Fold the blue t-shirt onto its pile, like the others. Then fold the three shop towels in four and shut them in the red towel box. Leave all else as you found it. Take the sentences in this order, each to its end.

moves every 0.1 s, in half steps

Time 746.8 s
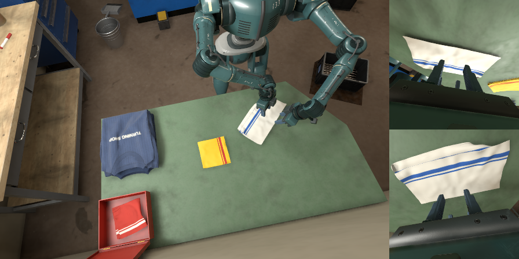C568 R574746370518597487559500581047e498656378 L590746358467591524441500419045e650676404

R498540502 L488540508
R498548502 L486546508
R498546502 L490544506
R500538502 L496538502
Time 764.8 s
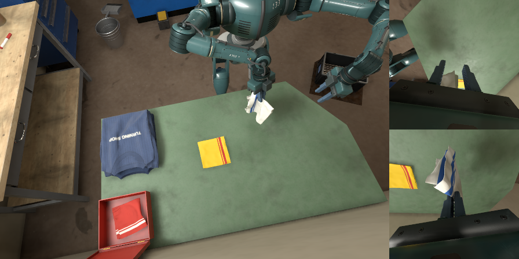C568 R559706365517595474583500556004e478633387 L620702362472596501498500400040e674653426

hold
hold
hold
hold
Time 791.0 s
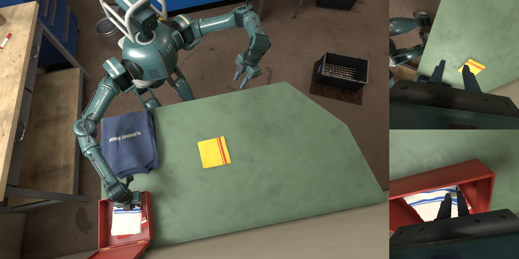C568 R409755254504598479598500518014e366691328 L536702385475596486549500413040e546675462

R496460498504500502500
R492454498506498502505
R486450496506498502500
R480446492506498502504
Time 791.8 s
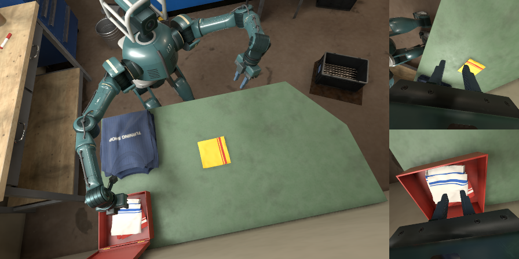C568 R402732252503599487598500521028e372685328 L536702385475596486549500413040e546675462

R492482496
R498496498500500500503
hold
hold
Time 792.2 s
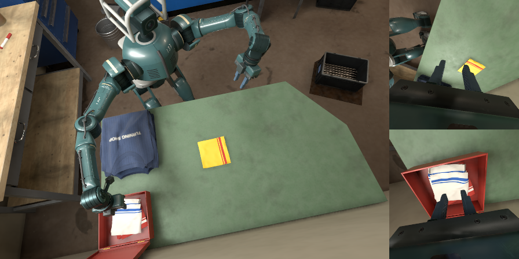C568 R401729252503599488598500522031e374685328 L536702385475596486549500413040e546675462

hold
hold
R514496510500506500500e498488502
R535492523502514500503
R559488539502524500500
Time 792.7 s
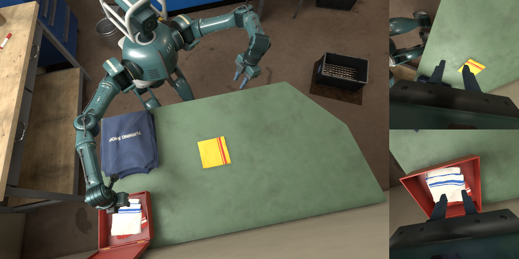C568 R404729254502599489599500517034e374683329 L536702385475596486549500413040e546675462

R575486548502530500500
R583486554502532498500
R583488558504534498505e518478504
R581490558504534498500e524478503
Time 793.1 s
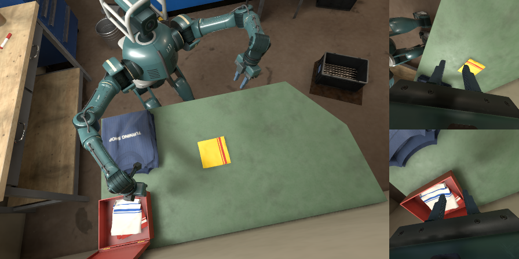C568 R424726267500600491599499489039e375679329 L536702385475596486549500413040e546675462

R579492558504534498503e530482501
R579496558504534498500e534486501
R579496558504532498503e536486503
R577496558504532498500e540486503
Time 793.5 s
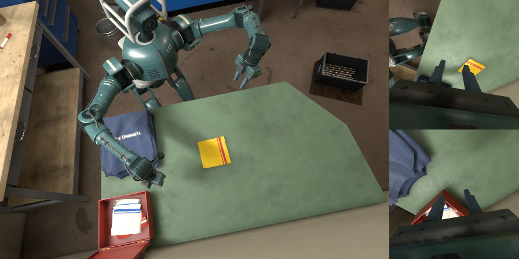C568 R441725280498600493594499465045e382675330 L536702385475596486549500413040e546675462

R577498560504534498500e542488505
R577500560502534498500e544490505
R577502560502534498503e544490507
R579504564500536496500e544488509
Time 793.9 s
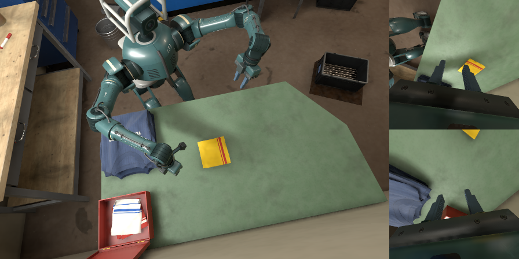C568 R456725292497600495583499444048e392673331 L536702385475596486549500413040e546675462

R582508568500536494500e546490511
R582510570500536496500e550492515
R584512572500536496503e558494517
R582514570500536496500e556494521
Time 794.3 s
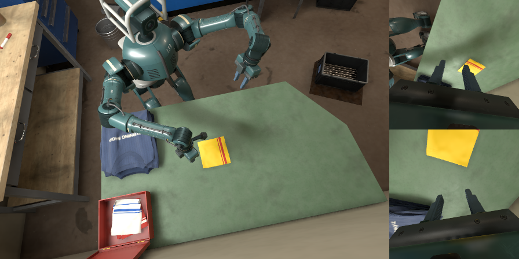C568 R476727309499600495562497422051e404671334 L536702385475596486549500413040e546675462

R578518568500536494500
R571520564498536496500
R565520563500536496504
R559518555500536494500
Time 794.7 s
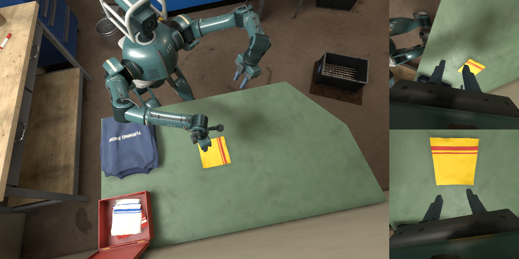C568 R490731322500600494541495409055e417671339 L536702385475596486549500413040e546675462

R551520547500534494500e543500523
R541522539500528496500
R533524531498522498500
R525530525498514498500
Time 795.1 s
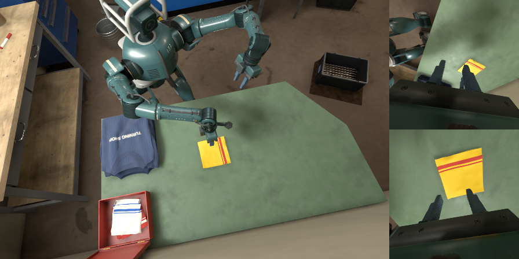C568 R500737331501600493519492402055e425672344 L536702385475596486549500413040e546675462

R520532522498508498500
R514526516498506500500
R508518508498504500500
R502510504500502498500
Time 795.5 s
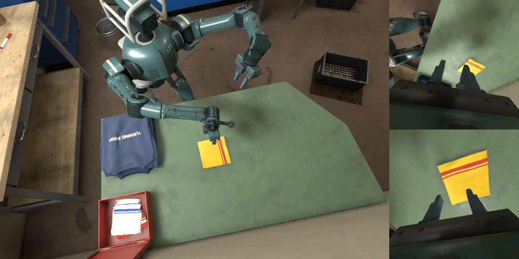C568 R503742334501600491515491402055e429674345 L536702385475596486549500413040e546675462

hold
R500498500500500500500
hold
R500502500
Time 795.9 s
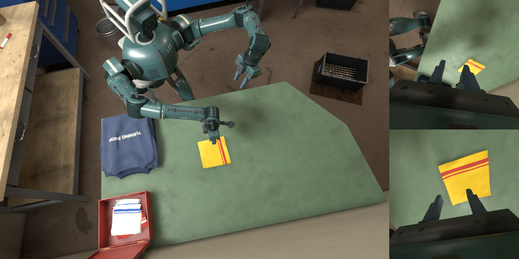C568 R503742334501600491515491401055e429674345 L536702385475596486549500413040e546675462

R496512498
R494526496500498500500
R490542496500496500500
R488554496500496500500e496516490
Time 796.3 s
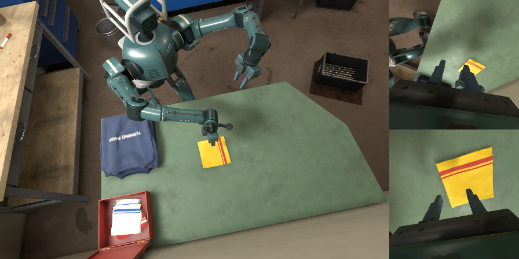C568 R501749333501600491516491402055e428676343 L536702385475596486549500413040e546675462

R490550496500496500500e498516492
R494542500500496500500e500516494
R496534500e502514496
R498530500
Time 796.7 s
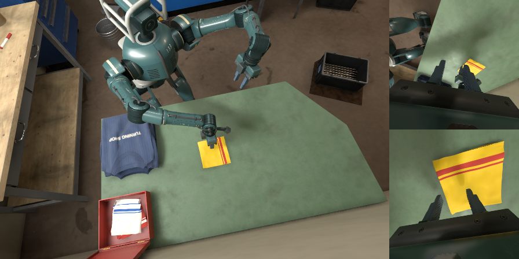C568 R500758333502600491518491402055e428680342 L536702385475596486549500413040e546675462

R500526500
R500522500
R500518500
R500514500
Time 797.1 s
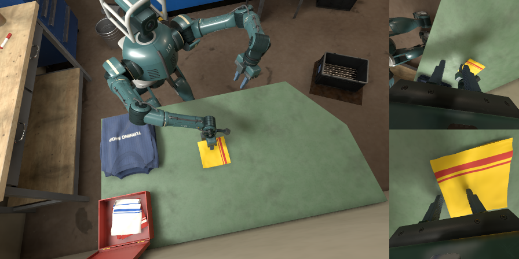C568 R500762333502600491518491402055e428682341 L536702385475596486549500413040e546675462

R500508500
hold
R500502500
hold
hold
R500504500
R500506500
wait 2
R502506498500500500493
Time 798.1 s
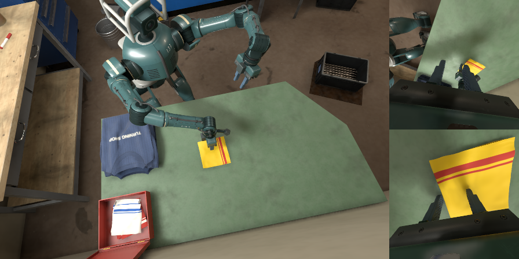C568 R500763333502600492518492402055e428683341 L536702385475596486549500413040e546675462

R502506494500500500486
R502506492
R502506486498500500489
R502504486
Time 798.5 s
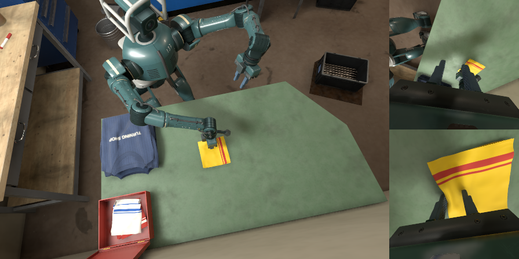C568 R500763332501600492519492402035e429684341 L536702385475596486549500413040e546675462

R502504488498500500490
R502504490498500498490
R502504492498500500492 L500500500
R500504492
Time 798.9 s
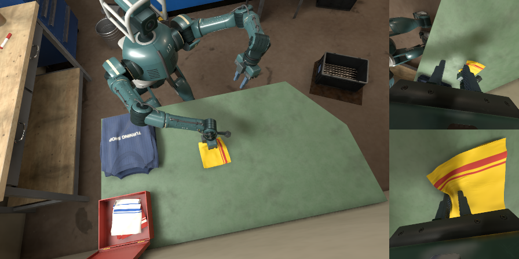C568 R501763330502600491518491402018e429685341 L536702385475596486549500413040e546675462

R500504494500500500493
R500504492
R502506492500500500494
R502506492500500500494
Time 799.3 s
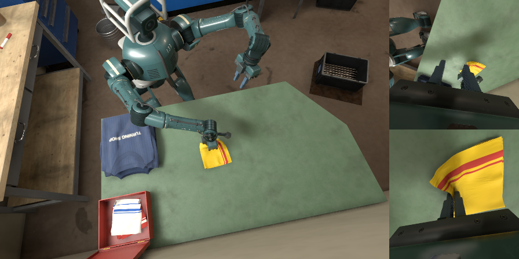C568 R501763329502600491518491402004e429685341 L536702385475596486549500413040e546675462

R500506492
R500506494
R500506496
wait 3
R500500498
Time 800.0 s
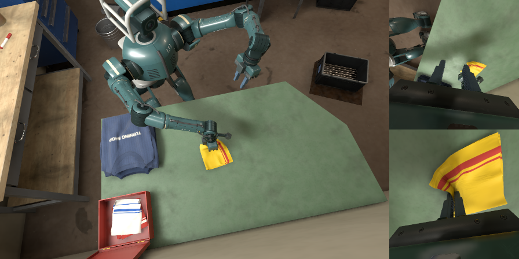C568 R501763328502600491518491402004e429686341 L536702385475596486549500413040e546675462

R500494498
R500484496
R500474494
R500470492
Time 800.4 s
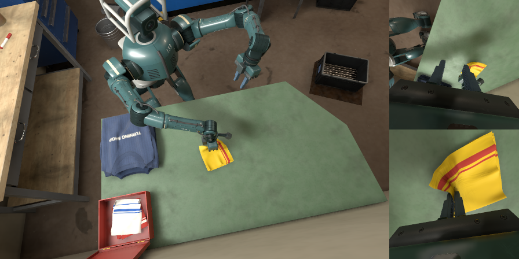C568 R501760327502600491518491402004e429684341 L536702385475596486549500413040e546675462

R502468490
R504466490e502484506
R502466490502498502500e504484508
R500464488502496504500
